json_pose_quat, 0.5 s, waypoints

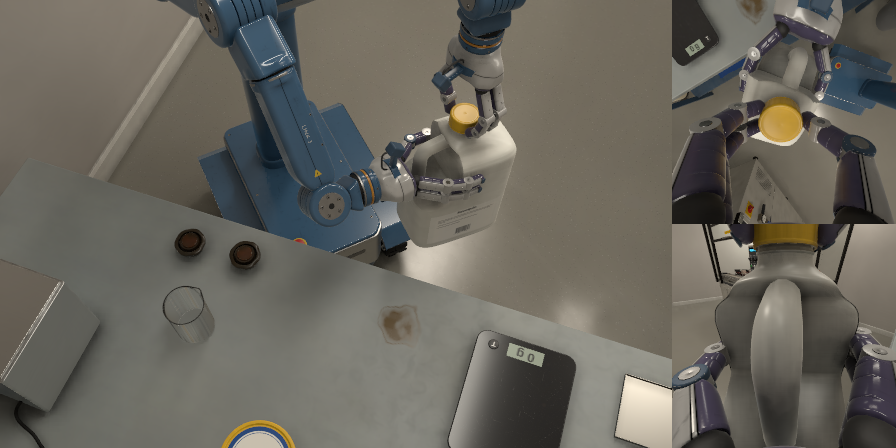R 621 103 1088, 0 99 -12, 99 1 10, 110, tips 0 -62 146, 12 66 148, -12 65 147. L 614 113 1186, 5 -8 -100, -96 -26 -3, 37, tips 0 25 145, 12 -28 146, -12 -30 146. Camera 1166 -308 2036, -47 17 -87, 41 91 -5
{"right": {"position": [0.621, 0.103, 1.088], "rotation": [0.445, -0.500, -0.556, -0.494], "gripper": 0.110, "thumb": [0.000, -0.062, 0.146], "index": [0.012, 0.066, 0.148], "middle": [-0.012, 0.065, 0.147]}, "left": {"position": [0.614, 0.113, 1.186], "rotation": [0.016, 0.793, -0.607, 0.043], "gripper": 0.037, "thumb": [0.000, 0.025, 0.145], "index": [0.012, -0.028, 0.146], "middle": [-0.012, -0.030, 0.146]}}

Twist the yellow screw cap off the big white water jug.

{"right": {"position": [0.619, 0.102, 1.093], "rotation": [0.437, -0.495, -0.561, -0.498], "gripper": 0.095, "thumb": [0.000, -0.023, 0.145], "index": [0.012, 0.036, 0.151], "middle": [-0.012, 0.031, 0.149]}, "left": {"position": [0.616, 0.112, 1.189], "rotation": [0.035, 0.989, -0.142, 0.028], "gripper": 0.022, "thumb": [0.000, -0.009, 0.129], "index": [0.012, 0.000, 0.136], "middle": [-0.012, -0.003, 0.138]}}
